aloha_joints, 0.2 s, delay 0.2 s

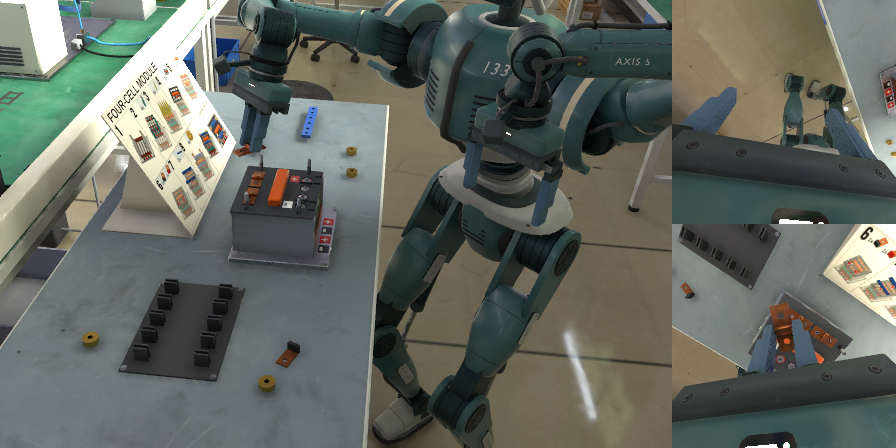R joints 97 58 -81 121 -94 93 63, 431 -221 243, 28 1 -96, 0 -100 -1, 21. L joints -14 127 38 122 130 -86 48, 328 257 330, 0 0 -100, 0 -100 0, 110. Torso joints 384. Base. Camera 1037 704 824, -55 -62 -57, -76 64 4
[-0.250, 2.224, 0.662, 2.124, 2.277, -1.497, 0.830, 1.00, 1.692, 1.010, -1.416, 2.120, -1.633, 1.623, 1.103, 0.19, 0.384, 0.000, 0.000, 0.000]

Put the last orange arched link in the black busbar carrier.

[-0.250, 2.224, 0.662, 2.125, 2.276, -1.497, 0.831, 1.00, 1.614, 1.173, -1.358, 2.391, -1.535, 1.502, 0.640, 0.00, 0.384, 0.000, 0.000, 0.000]
